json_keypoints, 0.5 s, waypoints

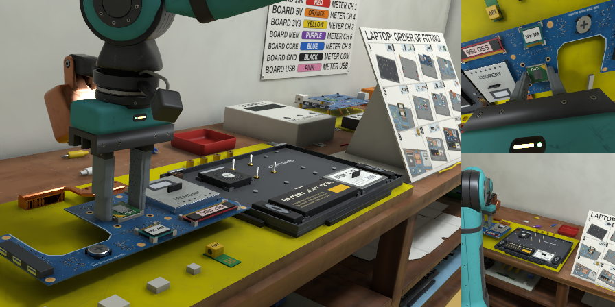R 643 178 853, 0 0 -100, 27 96 0, 37. Camera 317 675 1086, 36 -90 -27, -91 -39 10
{"arm": {"points": [642.9, 177.8, 972.5, 635.6, 150.0, 852.5, 651.1, 205.3, 852.5]}}

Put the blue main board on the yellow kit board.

{"arm": {"points": [644.1, 180.2, 950.2, 638.3, 158.3, 830.2, 650.6, 202.6, 830.3]}}
